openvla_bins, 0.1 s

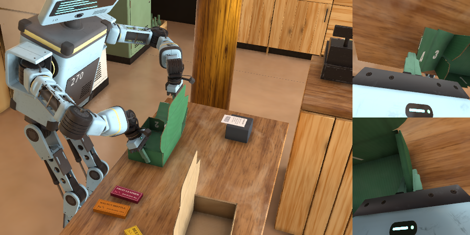R -123 181 1817, 43 83 35, -33 50 -80, 9. L -4 -69 2089, 2 85 52, -32 50 -81, 0. Base. Camera 1148, 4 -85 -53

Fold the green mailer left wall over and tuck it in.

128 128 128 128 128 128 10 126 127 114 124 132 121 1 128 128 128
